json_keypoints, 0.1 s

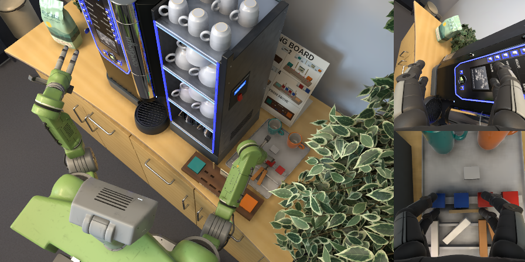R 646 -198 32, 44 -10 -89, -26 -97 -2, 83, tips 18 -50 147, 18 49 147, -18 48 146, -18 -50 146. L 443 525 440, 74 50 -44, 60 -20 78, 126, tips 18 74 147, 18 -74 147, -18 -74 147, -18 74 147. Base. Camera -19 -275 1493, 39 23 -89, 47 -88 -2
{"right": {"points": [593.0, -186.0, 139.0, 659.6, -148.1, 33.3, 632.8, -247.5, 30.9], "thumb": [18.1, -49.6, 146.8], "index": [18.4, 49.4, 146.6], "middle": [-18.4, 48.1, 146.2], "ring": [-18.4, -50.1, 146.5]}, "left": {"points": [353.3, 465.0, 493.0, 486.2, 510.5, 496.8, 399.1, 539.8, 383.2], "thumb": [18.4, 74.0, 146.6], "index": [18.4, -74.1, 146.5], "middle": [-18.4, -74.1, 146.5], "ring": [-18.4, 74.1, 146.5]}, "base": [0.0, 0.0, 0.000]}

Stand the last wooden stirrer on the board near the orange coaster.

{"right": {"points": [587.5, -202.5, 135.7, 654.2, -164.3, 30.1, 626.5, -263.6, 27.1], "thumb": [18.1, -49.8, 146.8], "index": [18.4, 49.8, 146.6], "middle": [-18.4, 50.3, 146.6], "ring": [-18.4, -49.7, 146.5]}, "left": {"points": [353.4, 464.5, 493.1, 486.3, 509.9, 497.1, 399.4, 539.3, 383.4]}, "base": [0.0, 0.1, 0.000]}
